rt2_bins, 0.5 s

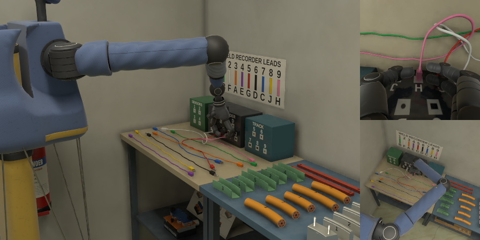R 893 -173 48, 22 5 -97, 2 100 6, 25, tips 0 -24 159, 15 23 160, -15 25 161. Base. Camera -503 -1916 739, 52 81 -26, 84 -55 -2

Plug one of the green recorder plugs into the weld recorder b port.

0 85 98 158 126 129 93 215 128 128 128 128 128 128 128 126 127 128 128 128
